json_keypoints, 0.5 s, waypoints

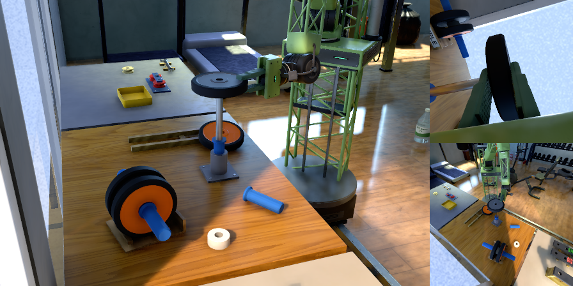R 1009 106 275, 94 -35 -1, 1 0 100, 26. Base. Camera 2012 652 664, -76 -47 -44, -53 85 1
{"arm": {"points": [896.5, 148.7, 276.1, 1008.6, 106.3, 251.9, 1009.1, 106.3, 298.0]}, "base": [0.0, 0.0, 0.000]}

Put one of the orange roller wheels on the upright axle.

{"arm": {"points": [896.5, 149.1, 177.0, 1008.7, 106.7, 166.1, 1008.9, 106.7, 186.1]}, "base": [0.1, 0.2, 0.000]}
